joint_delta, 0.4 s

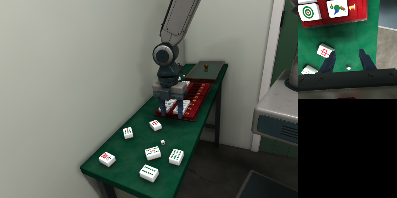R joints -47 37 -13 116 16 28 98, 420 269 74, 0 0 -100, -97 -26 0, 56. Torso joints 540. Camera 53 693 421, 68 -59 -44, -70 -70 -14

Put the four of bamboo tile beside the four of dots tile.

R364546483408516550636500
